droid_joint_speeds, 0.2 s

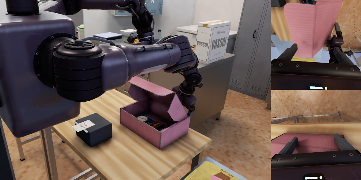R joints 89 3 -125 39 -53 37 -42, 649 -59 66, -1 27 -96, 1 -96 -27, 110. L joints 110 24 -99 86 -71 26 69, 534 4 287, 1 -35 -94, 100 1 1, 110. Torso joints 806. Base. Camera -135 -614 603, 62 67 -41, 74 -67 3

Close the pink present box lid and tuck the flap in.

[-0.01, -0.01, -0.01, -0.02, 0.00, 0.01, 0.00, 0.00, -0.17, -0.02, -0.06, -0.06, 0.09, -0.09, -0.06, 0.00, 0.000, 0.000, 0.000, 0.00]
